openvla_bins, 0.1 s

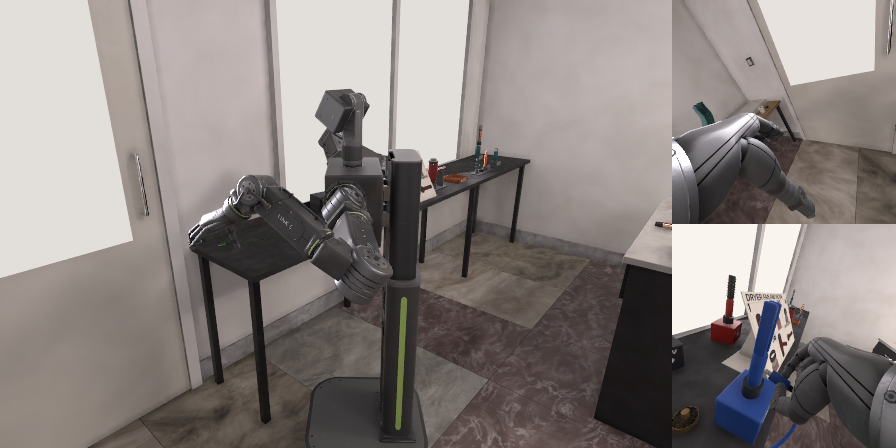R 235 -206 2138, -17 66 73, 66 -46 58, 2, tips 15 29 91, 15 49 92, 5 37 53, -9 36 47, -18 35 43. L -291 46 1033, -14 78 61, 99 9 11, 81, tips 13 10 103, 18 -89 104, 3 -90 105, -11 -90 102, -24 -88 86. Base. Camera 743, -1 -94 -34

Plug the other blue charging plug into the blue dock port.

136 143 135 125 128 127 0 129 130 126 128 127 126 128 128 128 128 128 128 128 128 128 128 128 128 128 128 128 255 128 128 128 128 128 128 128 128 128 128 128 128 128 128 128 128 128 128
